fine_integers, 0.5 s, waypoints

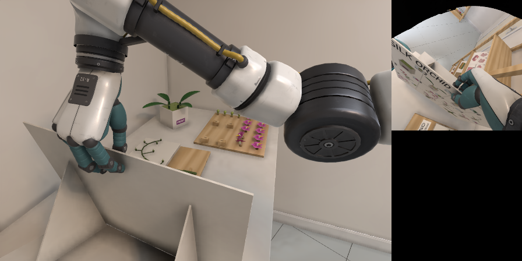R 480 -537 1130, -17 -21 -96, 62 73 -27, 0, tips 15 40 123, 24 53 124, 3 51 125, -10 43 56, -22 42 51. Base. Camera 466 -233 1333, -32 -83 -46, -94 35 2
47977,-53750,113033,-10412,-28386,3971,0,1488,3958,12342,2422,5279,12395,254,5124,12468,-998,4307,5580,-2196,4162,5074,0,0,0

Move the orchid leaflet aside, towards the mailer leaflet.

46899,-55201,111432,-10415,-28375,3989,45,1468,6149,11346,2022,4179,11895,595,4544,12212,-1027,4245,5607,-2164,4161,5066,7,2,3
